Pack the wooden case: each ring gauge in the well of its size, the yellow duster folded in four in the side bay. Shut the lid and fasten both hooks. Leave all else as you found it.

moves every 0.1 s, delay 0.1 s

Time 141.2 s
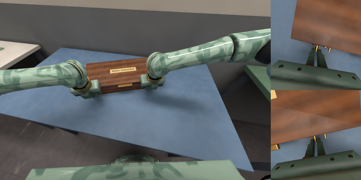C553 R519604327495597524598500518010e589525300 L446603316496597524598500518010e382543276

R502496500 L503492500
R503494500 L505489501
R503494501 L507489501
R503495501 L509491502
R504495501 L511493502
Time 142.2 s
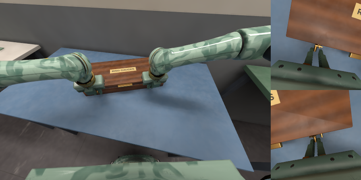C553 R521599328495597524598501518010e591523299 L452597317495597524598500518018e386539280

R506497501 L501485496500501500522
R508497501 L500474493
R509497502 L499468491500500500530
R510498502 L499472493
R509498502500501500508 L500483495e499492498
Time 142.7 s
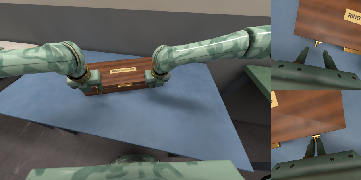C553 R524598328495597523598501518010e593522298 L451586314496597524598500518050e385533279

L500492498
R505497500 L501496499
R502493497 L500498499
R501485496501500499522
R499473493
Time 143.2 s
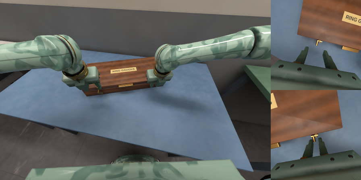C553 R526596328495597524598500517033e596522296 L451584313496597524598500518050e385531279

R496468490500500500509
R496473492
R497483495
R499491498
R499496499
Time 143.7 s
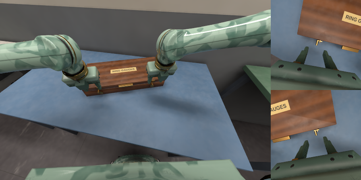C553 R524584325496597524598500518050e596514294 L451583313496597524598500518050e385531279

hold
hold
hold
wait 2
R506496500499500500505 L494496498500500500505
R513490501499500500519 L487491496499500500519
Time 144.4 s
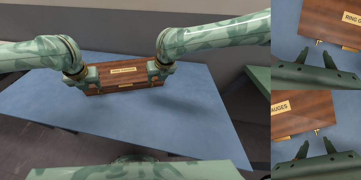C553 R524584325496597524598500518053e595513294 L451583313496597524598500518050e385531279

R524482503499500500500 L475483494
R534476505498500500515 L466476491498500500515
R540473506497500499500 L460472489497500500500
R542472507497500499512 L458472489497500500512
R540473506497500499500 L459474490497500500500
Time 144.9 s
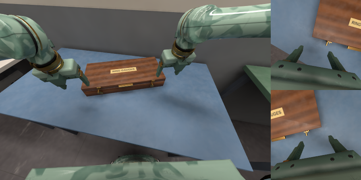C553 R540573328496598521598500518096e606511286 L435573309496598521598500518095e375528267

R535476505497500500504 L465477492497500500504
R525483504 L475483494
R516490503499500499500 L484489496498499500500
R507495501 L493495498
hold
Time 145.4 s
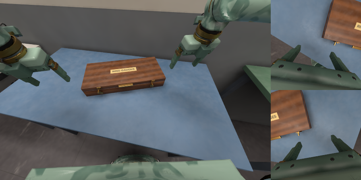C553 R554564330496598517598500518100e615510278 L421563306497598517598500518100e368526253

hold
hold
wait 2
R499500500
hold
hold
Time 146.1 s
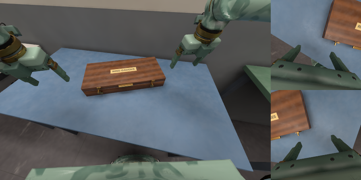C553 R554564330497598517598500518100e615510278 L421563306497599517598500518100e368526253

hold
hold
hold
hold
hold
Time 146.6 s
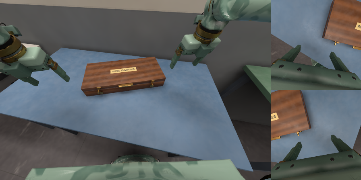C553 R554564330497598517598500518100e615510278 L421564306497599517598500518100e368526253

hold
hold
hold
hold
hold
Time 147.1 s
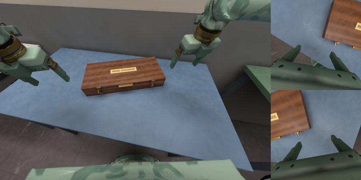C553 R554564330497598517598500518100e615510278 L421564306497599517598500518100e368526253

done
